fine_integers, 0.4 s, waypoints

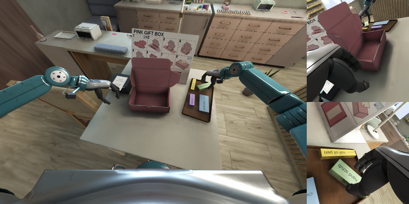R 634 -354 821, 0 -1 -100, 95 32 0, 45, tips 15 18 125, 21 77 125, 4 78 126. L 458 209 894, -18 -26 -95, -65 75 -8, 36, tips 15 -21 124, 21 -72 126, 4 -73 125. Base. Head 0 56. Camera 150 0 1322, 56 0 -83, 0 -100 0
63404,-35377,82140,18274,25513,-76,4477,1539,1768,12456,2134,7723,12536,413,7766,12559,45768,20892,89430,9811,-26924,2717,3649,1515,-2097,12448,2092,-7222,12565,430,-7270,12528,0,0,0,11,9758

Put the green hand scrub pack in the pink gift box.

63430,-35406,80336,18271,25498,-69,4613,1534,1579,12455,2136,7630,12535,410,7765,12560,45769,20899,89427,9812,-26923,2717,3671,1524,-2101,12450,2090,-7240,12568,427,-7283,12520,4,-1,0,-5,9757
